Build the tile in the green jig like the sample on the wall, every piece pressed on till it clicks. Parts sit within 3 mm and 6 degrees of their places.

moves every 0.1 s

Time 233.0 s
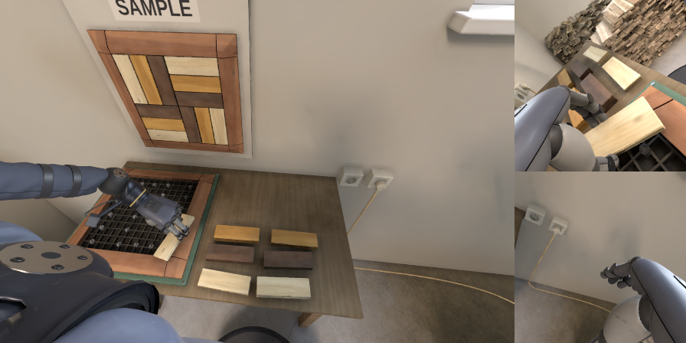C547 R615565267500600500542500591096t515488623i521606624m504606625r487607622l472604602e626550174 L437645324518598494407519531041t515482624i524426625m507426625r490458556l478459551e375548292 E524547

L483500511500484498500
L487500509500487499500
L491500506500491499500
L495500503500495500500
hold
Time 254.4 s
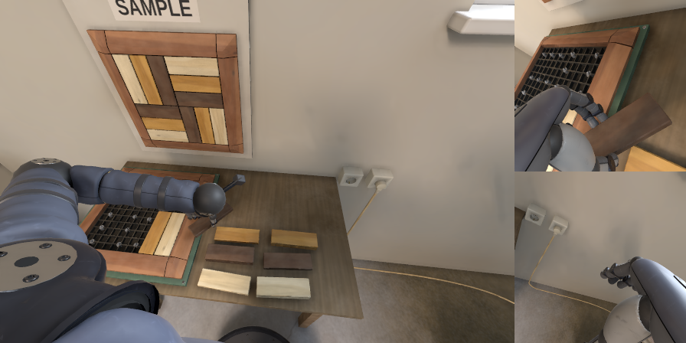C547 R615566267500600500542500591096t515488623i521606624m504606625r487607622l472604602e626550174 L458645336507600493571490431041t515481624i523425625m506425625r490457556l478458550e397577316 E524547

L450500500499482498500
L450500498498482498500
L450499495499482498500
L450499494499482498500
L450500491499482498500
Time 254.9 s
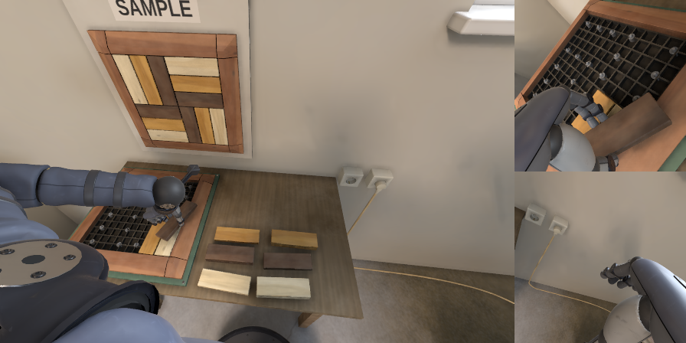C547 R615566267500600500542500591096t515488623i521606624m504606625r487607622l472604602e626550174 L431645335513599495590486458041t515481624i523425625m506425625r490457556l478458550e381562302 E524547

L449499489499482498500
L450499487499482498500
L452500487499483498500
L462500490500487499500
L474499494500491499500
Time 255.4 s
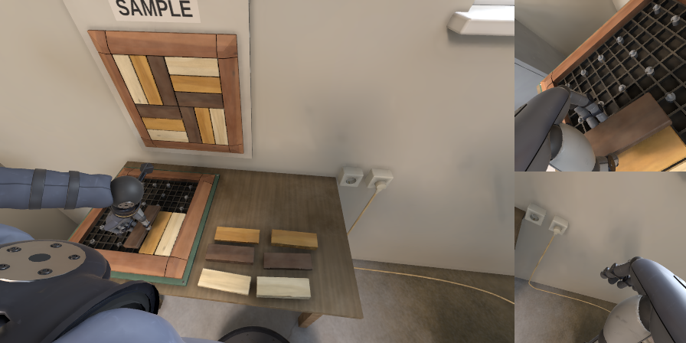C547 R615566267500600500542500591096t515488623i521606624m504606625r487607622l472604602e626550174 L408645329518598499597482486041t515481624i523425625m506425625r490457556l478458550e374546289 E524547

L487499497
L496500499
hold
hold
L500505499501499500500
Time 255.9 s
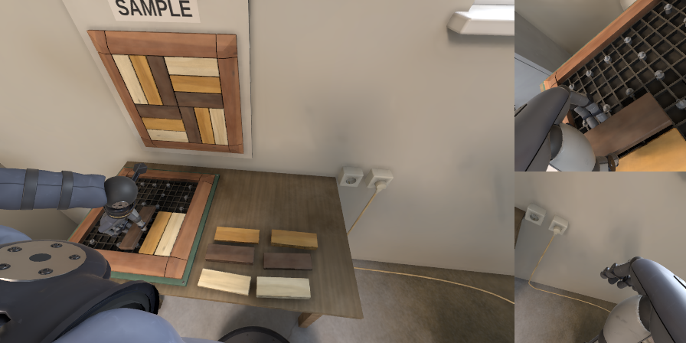C547 R615566267500600500542500591096t515488623i521606624m504606625r487607622l472604602e626550174 L406645329518598499598482488041t515481624i523425625m506425625r490457556l478458550e373544287 E524547

L500510499
L501511500501499500500
L501508500
L500506500
L499505500t501478495i499512498m500510497
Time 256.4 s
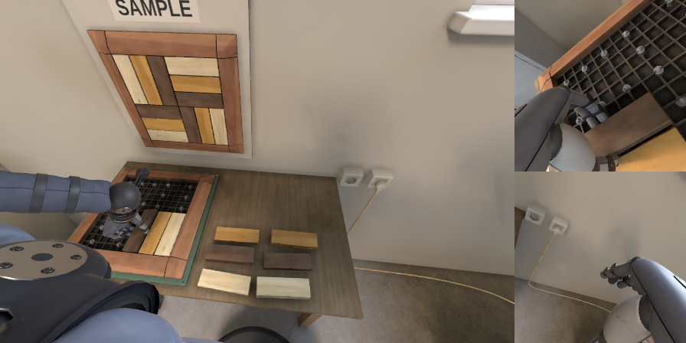C547 R615566267500600500542500591096t515488623i521606624m504606625r487607622l472604602e626550174 L406650329519598500598482489041t515481624i523425625m506425625r490457556l478458550e374546289 E524547

L500503500t500492499i500504499m500504499
Lt500501500i500499500m500499500
Lt500502500i500498500m500498500
Lt500502500i500496500m500497500
Lt500503500i500496500m500496500
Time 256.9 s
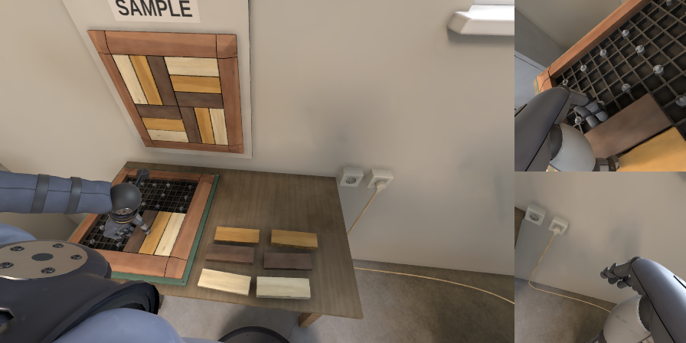C547 R615566267500600500542500591096t515488623i521606624m504606625r487607622l472604602e626550174 L406651329518598500598482489047t515484625i524422625m506422625r490457556l478458550e374547289 E524547

Lt500504500r500502504l500502504
Ll500501503
L500498500t500501500r500502507l501502505
L503491500r500500504
L508484501r500500504l500500502
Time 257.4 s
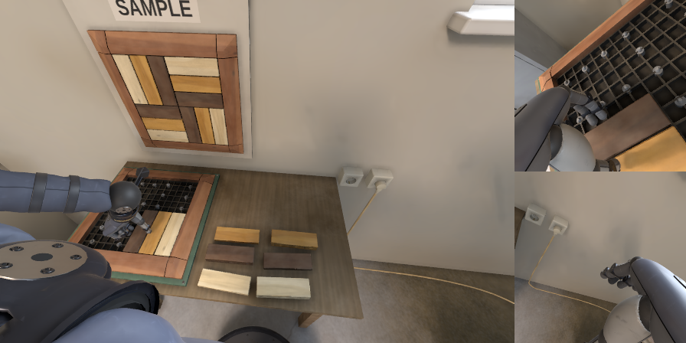C547 R615566267500600500542500591096t515488623i521606624m504606625r487607622l472604602e626550174 L407648329519598500598482489052t515487625i524420625m506420625r490459563l479461556e374546289 E524547

L519487504498500500500l500500502
L526495506r500500502
L520506504498500500500l500500502
L507513502r500501501l500500502
L500516500r500501501
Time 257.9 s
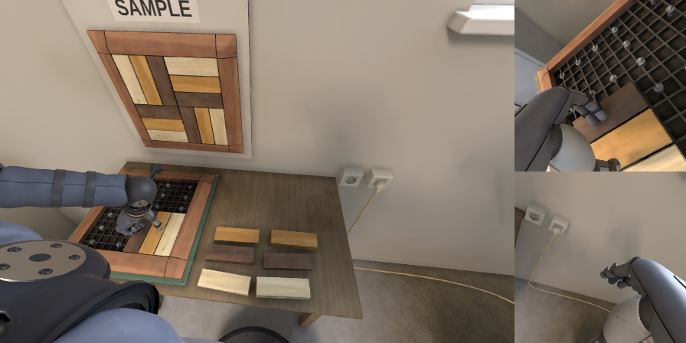C547 R615566267500600500542500591096t515488623i521606624m504606625r487607622l472604602e626550174 L414648331518598498598482490051t515487625i523422625m506421625r490459565l478461559e375552293 E524547

L500515499
L501515498
Li501495502
Lm500496502
Li501493502
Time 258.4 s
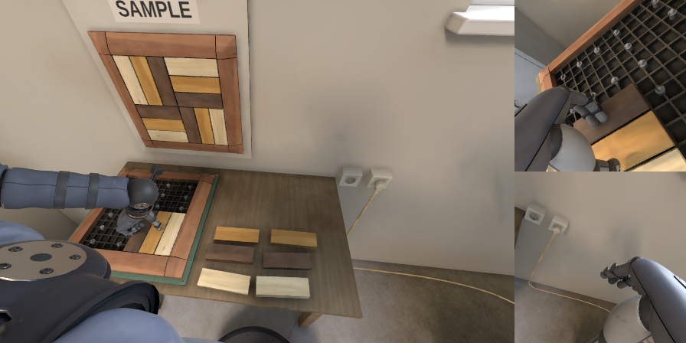C547 R615566267500600500542500591096t515488623i521606624m504606625r487607622l472604602e625550175 L413649332515599500598485490049t515487625i523424624m506423624r490460566l478461559e375553295 E524547

L502512499498501496500i501491502m500494502
L502503499i502490502m500493502
L504493499498502496500
L515490502498506498500i501492501
L529490504500512500500i500500499m500501500
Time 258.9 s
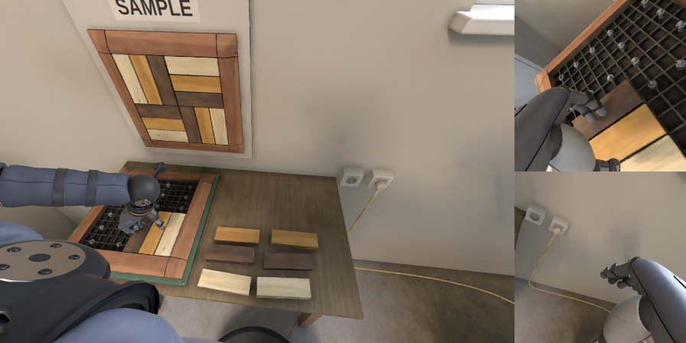C547 R615565267500600500542500591096t515488623i521606624m504606625r487607622l472604602e627550174 L420645331517598497597483484057t515487625i525414627m506416626r490460566l478461559e376552294 E524547

L541494504500516501500i499504499m500503499
L546498505500518502500i499505499
L548500507501518502500e521529528
L547501506501519502500
L547500504501519502500
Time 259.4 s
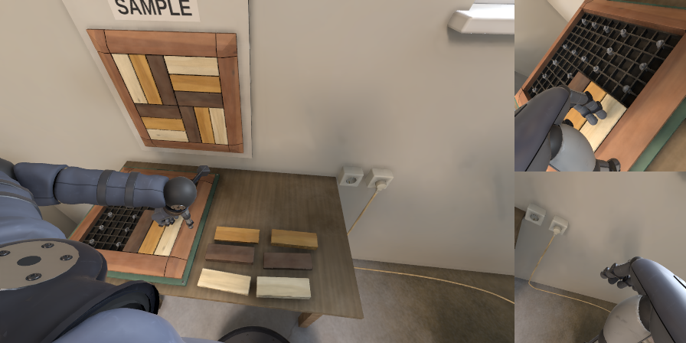C547 R615565267500600500542500591096t515488623i521606624m504606625r487607622l472604602e626550174 L443644333511599493587487452053t515487625i524419625m506419625r490460566l478461559e385566306 E524547

L547500500502519502500
L546500497502519502500
L546501493502518502500
L545501489502518501500e534521520
L545500485502519501500e535519519
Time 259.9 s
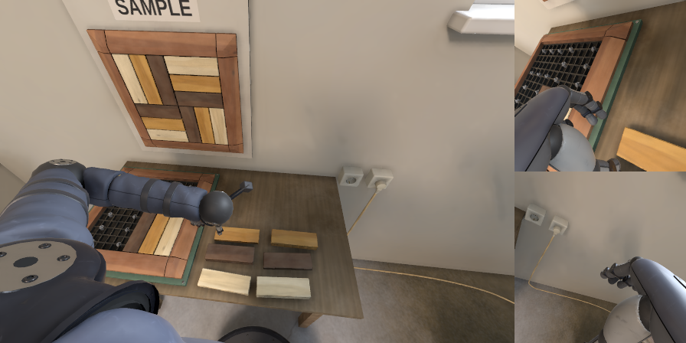C547 R615565267500600500542500591096t515488623i521606624m504606625r487607622l472604602e626550174 L468644330505600494565492425053t515487625i524419625m506419625r490460566l478461559e402579318 E524547

L544500480502519501500e537520516
L544500476502519501500e540521514
L543500472502518501500e543521512
L543500468502518501500e550514514
L543500465502519501500e561499521
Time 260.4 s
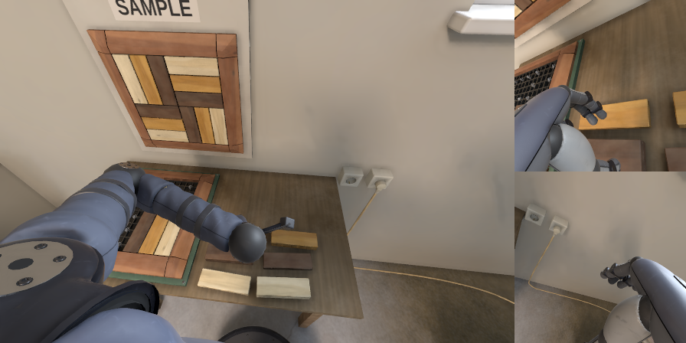C547 R615565267500600500542500591096t515488623i521606624m504606625r487607622l472604602e626550174 L491645315501600497536496407053t515487625i524419625m506419625r490460566l478461559e425590326 E524547

L542500463502519501500e571487523
L541500462502518501500e575485517
L540501462502518500500e574488507
L538503464502517500500e566494498
L533505468501515500500e554500490
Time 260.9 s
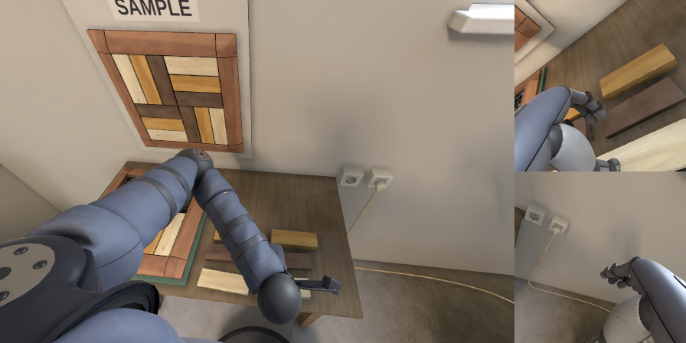C547 R615565267500600500542500591096t515488623i521606624m504606625r487607622l472604602e626550174 L512645295500600501503501400053t515487625i524419625m506419625r490460566l478461559e463584332 E524547

L523510477501510500500e534505490
L513514488500506500500
L505511495
hold
hold
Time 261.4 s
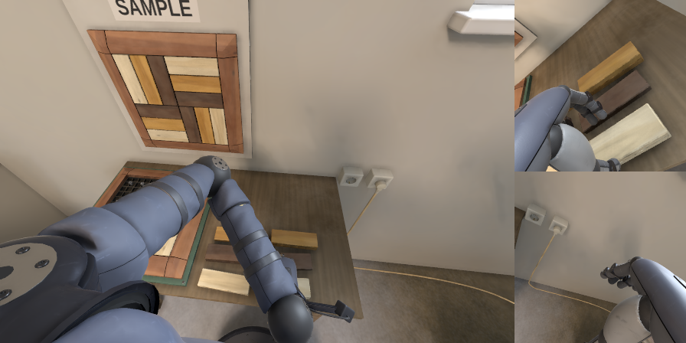C547 R615566267500600500542500591096t515488623i521606624m504606625r487607622l472604602e626550174 L517650290499600502495502400053t515487625i524419625m506419625r490460566l478461559e473587328 E524547

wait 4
L500499501
hold
hold
hold
L500506498
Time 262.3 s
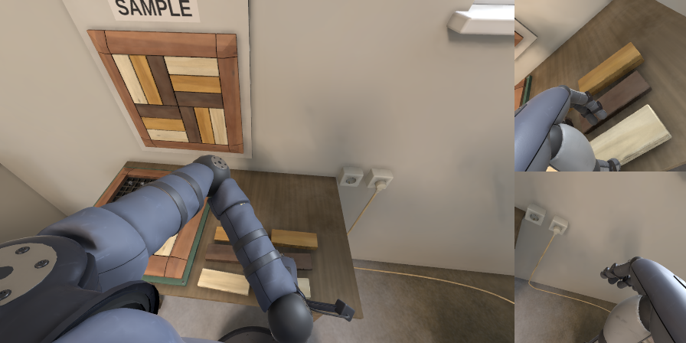C547 R615566267500600500542500591096t515488623i521606624m504606625r487607622l472604602e626550174 L517650290500600502495502400053t515487625i524419625m506419625r490460566l478461559e473586329 E524547

L500512497501500499500
L500512497
L499509499
L499505500
hold
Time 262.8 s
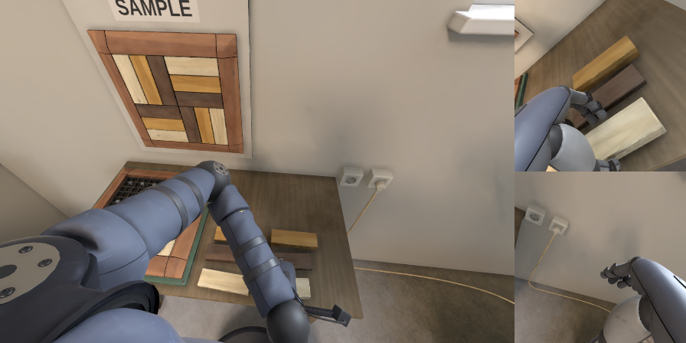C547 R615566267500600500542500591096t515488623i521606624m504606625r487607622l472604602e626550174 L517654289500600502495502400053t515487625i524419625m506419625r490460566l478461559e473589327 E524547

hold
L500500500t500496500i500504500m500504500
Lt500489500i500512500m500512500
L500501500t500489500i500512500m500512500
Lt501500500i500500499m500501500l501500500
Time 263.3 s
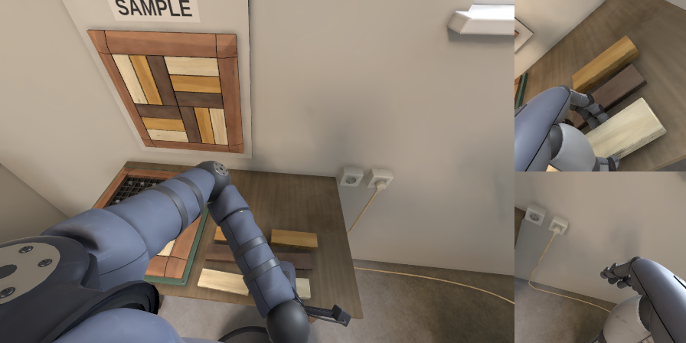C547 R615566267500600500542500591096t515488623i521606624m504606625r487607622l472604602e626550174 L518655290501600503495503400043t514484625i524426626m506426626r490460566l478461559e473589327 E524547

Lt501489498i499502499m500502498r500500499l501500499
Lt502477495i499508498m500507497r500500497l501500497
L500498500t502471492i499513497m500512496
L500489500t502473493i499514497r500500497l500500497
L497479502t502472493i498517497m499515496r500500497e500489506
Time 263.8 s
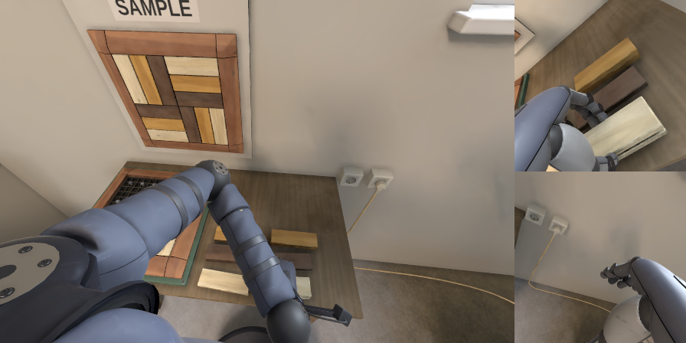C547 R615566267500600500542500591096t515488623i521606624m504606625r487607622l472604602e626550174 L517652289500600502495502400041t515481624i524425625m507425625r491460562l479460556e473589327 E524547

L489477509499500500500l500500498e489483512
L479481518t503472492i498516497r500500497l501499498e475479516
L469489527499500500500e458476519
L462496533498501500500t503471492r500499497l500499498e445473517
L458500535e438471513
